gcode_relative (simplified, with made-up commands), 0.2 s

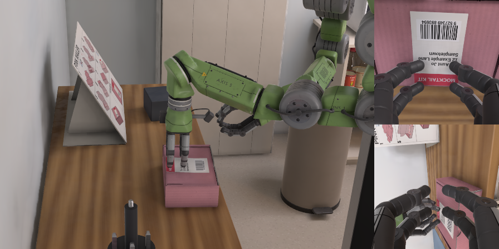R 359 -126 131, 92 -2 -38, -38 1 -93, 15, tips 18 -16 147, 18 16 147, -18 16 147, -18 -16 147. L 500 -3 88, 3 0 -100, 3 100 0, 34, tips 18 25 146, 18 -25 147, -18 -27 147, -18 28 147. Base. Camera 625 1356 866, -10 -89 -45, -100 9 3

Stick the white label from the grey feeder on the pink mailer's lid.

T1 G91 G1 X-1.5 Y-13.4 Z1.7 A0.0 B0.0 C0.0 S15.4
T2 G91 G1 X-4.1 Y0.3 Z9.3 A0.1 B-0.8 C0.0 S34.7
T2 M100 (ring) 0.0 -3.1 -0.6
